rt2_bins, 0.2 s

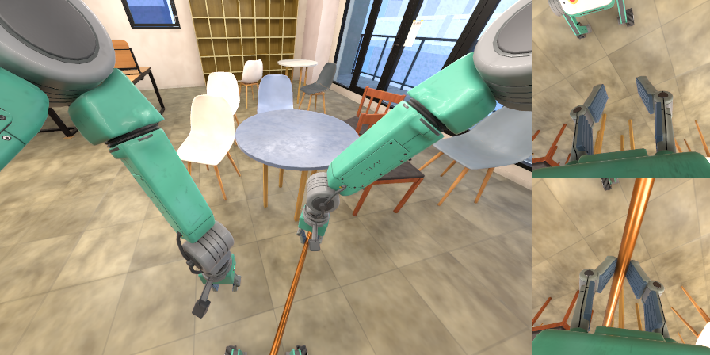R 428 -132 913, 0 0 -100, 42 91 0, 14. L 309 112 887, 0 0 -100, 0 100 0, 40. Base. Head 0 40. Camera 132 0 1430, 76 0 -65, 0 -100 0

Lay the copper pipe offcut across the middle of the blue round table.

0 128 128 128 128 128 128 255 128 128 128 128 128 128 166 168 128 128 128 128
